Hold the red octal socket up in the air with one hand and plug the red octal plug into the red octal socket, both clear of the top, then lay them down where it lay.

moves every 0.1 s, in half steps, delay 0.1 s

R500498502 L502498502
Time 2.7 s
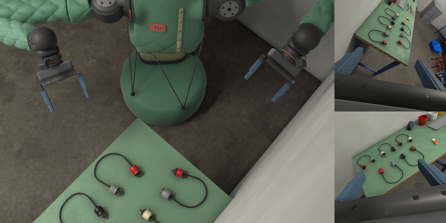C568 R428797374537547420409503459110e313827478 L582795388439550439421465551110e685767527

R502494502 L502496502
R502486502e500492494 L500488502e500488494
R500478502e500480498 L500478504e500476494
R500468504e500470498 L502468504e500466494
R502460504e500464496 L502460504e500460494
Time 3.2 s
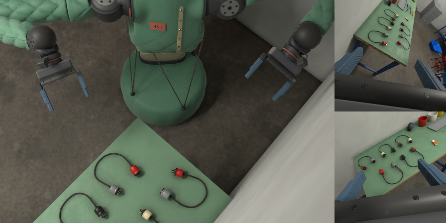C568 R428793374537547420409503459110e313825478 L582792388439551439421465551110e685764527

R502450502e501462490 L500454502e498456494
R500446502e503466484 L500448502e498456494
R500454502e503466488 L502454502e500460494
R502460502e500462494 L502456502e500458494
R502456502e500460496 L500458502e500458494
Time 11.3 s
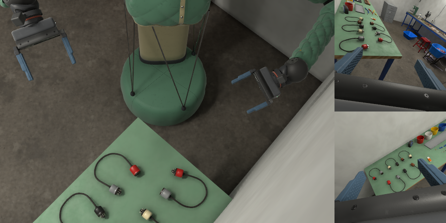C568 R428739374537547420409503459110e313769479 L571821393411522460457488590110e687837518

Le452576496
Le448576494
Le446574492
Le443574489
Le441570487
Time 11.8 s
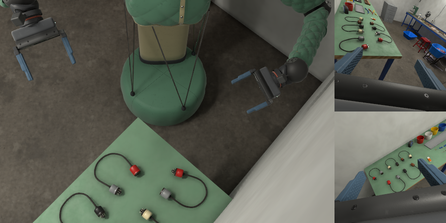C568 R428739374537547420409503459110e313769479 L571821393411522460457488590110e673858518

Le437568485
Le433568483
Le432566478
Le432562476
Le426560474
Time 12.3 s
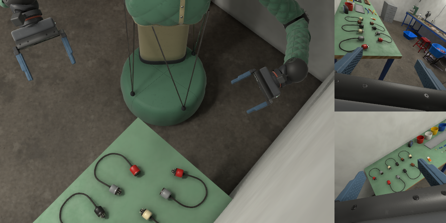C568 R427739374537547420409503459110e313769479 L571821393411522460457488590110e655876515

Le432550474
hold
hold
hold
R513520491502498502460 L487500489498504498460e496504472
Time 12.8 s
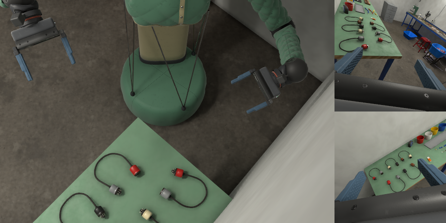C568 R427739374537547420409503459110e313769478 L571821393411522460457488589110e642886512

R520544478504498502460 L468502473498506496460e496504446
R529568464506496504460 L453504460498508494460
R535582463507494507460 L444504453499508492480
R537588465507496507480 L442504451499510492500
R536588471506496504500 L442504453499512490500
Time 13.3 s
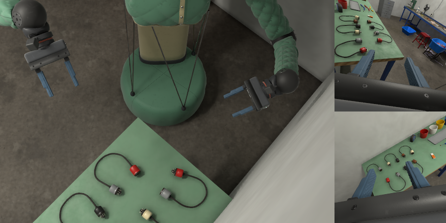C568 R434756365538553424410502456060e314773470 L559823383410527466463491592060e642886497

R538588475506494504500 L444506453499510490500e485494407
R536586475507494507500 L444506453499510490500e477496410
R538590475507496507500 L442508453499512490500e475492408
R538592477508496505500 L442510451499512488500e475488410
R538590481508494505500 L444512451499512488500
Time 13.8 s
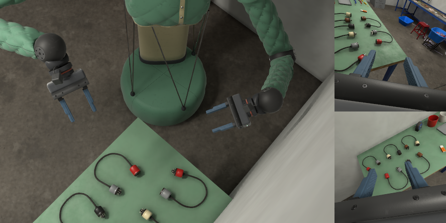C568 R444782357539560430412501452060e318782458 L542826369409535476473495596060e638884473

R537592483507494507500 L444512451497514488500
R539594483507496507500 L446514451497514488500
R537590485507496507500 L446516451499514486500
R537590487507494507500 L448520454499516484500e463478417
R537596487507494507500e527548460 L448522454497518484500e458476418
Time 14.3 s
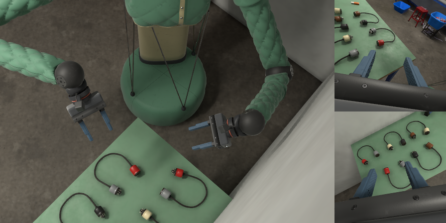C568 R453808351539567437415500448060e324795447 L526831355412546488486499599060e630879450

R537594487508494505500e529548462 L452526454497520484500e462472423
R537590489507494507500e531548462 L457528456497520482500e464468425
R539594491509494507500e533552463 L463532461498520480500
R537596491509494507500e537552463 L471534468498522480500
R535592491509494509500e537550465 L482536476497522482500
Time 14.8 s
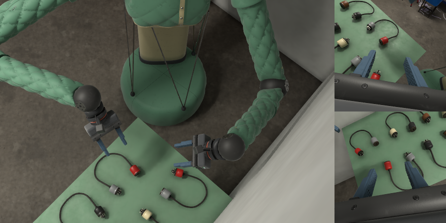C568 R464836347538574445418500442060e331807437 L513840343421561504506501600060e621871430

R533592491509494509500e539548465 L489538481497520482500
R531582492509492507500 L497534488497518484500
R527570492509492507500 L500530494497516486500
R519550493509494507500 L504522498499510488500
R512534495507496507500 L506514500499506492500
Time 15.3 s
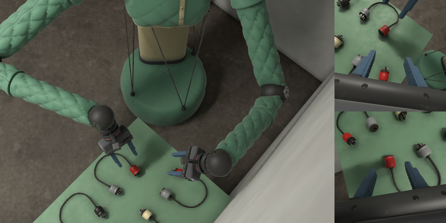C568 R471860343536582456423500437060e341820428 L511851338434573516524501597060e618864419

R508516499 L504506502498504496500
L504500502
hold
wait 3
R502496502
R504494504
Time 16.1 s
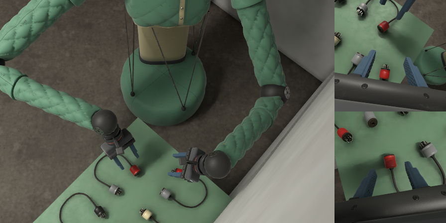C568 R472862343535583457423500436060e343821427 L511852338435574517526501597060e618863419

hold
R502496502 L502498500
hold
hold
R506506498500500500494 L508514503500500498494
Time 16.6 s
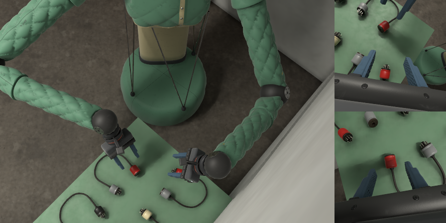C568 R472862343535583457423500436060e343821427 L511852338435574517526501597060e618863419

R511518493 L516532501498500494500
R515528489 L522550498497500488500
R515534487 L524560496495500484500e507500507
R513540489 L524566498496500480500e505502506
R511540493 L520566500496500480500
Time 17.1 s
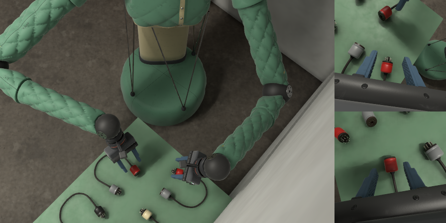C568 R475868340535583458423500436054e346824425 L515863337442580516526500597054e621864421

R508532495 L514552499495500486500
R506524496500500500500 L510540501497498492500
R504516498 L506528502498498496500
R502508500e507502493 L504518502
R502502502
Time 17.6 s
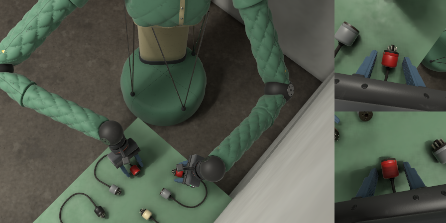C568 R477877338535584458423500436054e348829425 L519877337451586513525500597054e623864423

L502500502
R502498502
hold
R502496502500500500460 L502498502500500500460
R502496502500500500460 L502498502500500500460
R502496502500500500460 L502496502500500500460
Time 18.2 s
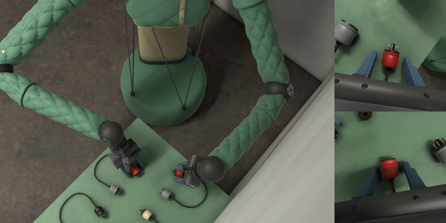C568 R477878338535584458423500436054e348828425 L519878337452587513525500597054e623865423

R502498502500500502468 L502496502500500500460
L502496502500500500469
R502496502500500500500
R502494502 L500494500
R502484502 L500482500
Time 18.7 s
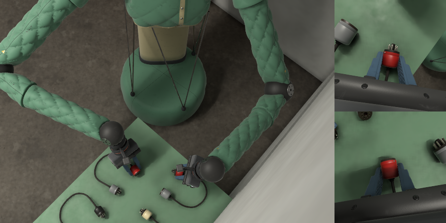C568 R477878338535584458423500436031e348828424 L519878337452587513525500597030e623865423

R502472502 L500470500498502502500
R504460504507500493500 L498460498491506507500
R507456507513500485500 L496456496483508513500e496502500
R507460509516502479500 L495460494477512516500
R509466511518502475500 L491466493474514518500
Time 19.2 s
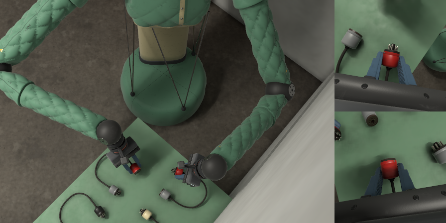C568 R477871339540583462423508436031e347826424 L518870336448585509529508595030e623864423

R511470509518502475500 L491472493474514518500
R511476509520502476500 L491476493472514518500
R511478511520502474500 L491478491472514520500
R511480511518502475500 L489480491472514520500
R509482509518502475500 L487484493474514520500
